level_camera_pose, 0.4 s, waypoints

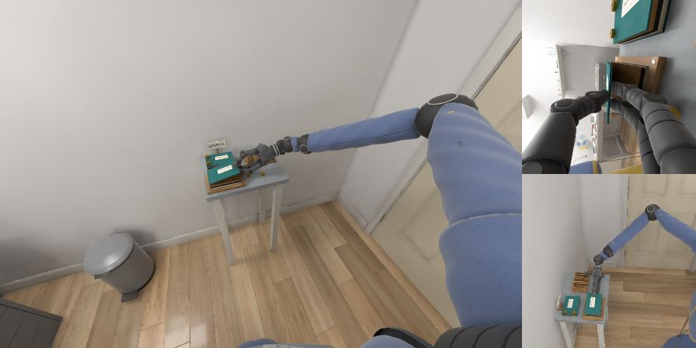R -112 509 656, -92 27 -28, 25 96 8, 0, tips 0 -10 177, 15 10 178, -15 10 178. Base. Camera 588, 0 65 76, 100 0 0
R472627414408527472525596508000t500500500i500500500m500500500 B500500500

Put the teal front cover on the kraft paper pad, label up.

R472629414408527472526596508000t500521490i500481491m500484493
